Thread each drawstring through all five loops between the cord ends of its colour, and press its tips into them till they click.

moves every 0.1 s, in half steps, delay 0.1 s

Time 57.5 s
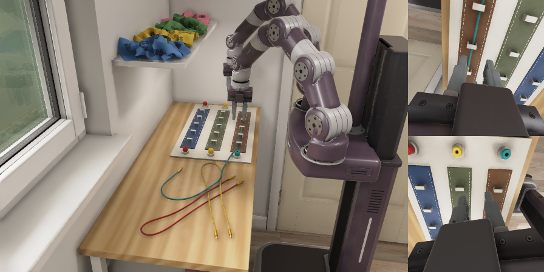C527 R533646652499600500600501506030e573545616 L534652587500600500401500516030e564554539

R523534393500516500500 L462488388
R524542395500516500500 L462490388
R523550399498518501500 L463492390
R521556406498518501500 L463494390
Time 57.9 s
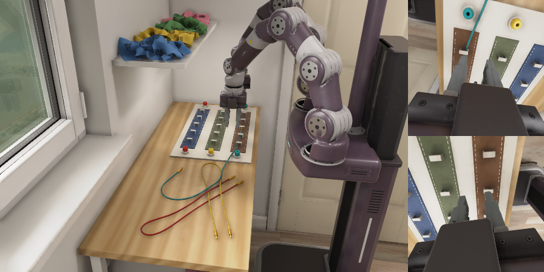C527 R538654629500600501600501495030e574543606 L526649564500600500401500516030e562546525

R517550431498514501500 L462494388
R511540458498510501500 L462494388
R506522481 L463494390
R503506495 L464492394
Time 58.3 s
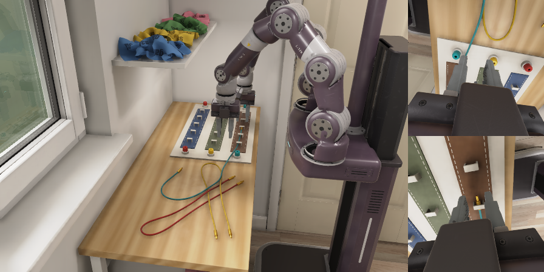C527 R541666614500600500599500484030e569546602 L518648540500600500401500516030e561543513

L471492415
L482494441
L492498469
hold
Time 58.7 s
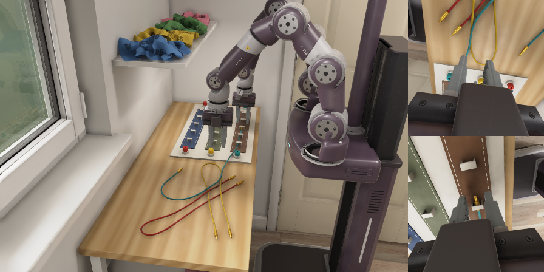C527 R541667613499600500599501484030e569546602 L512647521501600500401501516030e559541505

L501498497
hold
hold
hold
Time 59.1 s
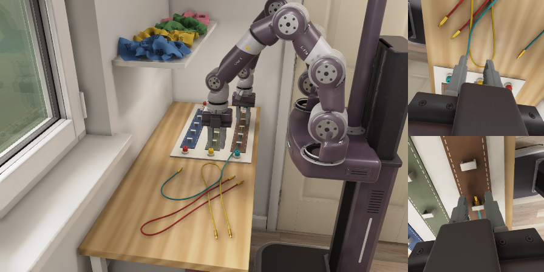C527 R541667613499600500599501484030e569546602 L512647520500600499401500516030e559541504

L502500499
hold
hold
L502498499
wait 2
R501516497
R499532498503500501491
R499528498
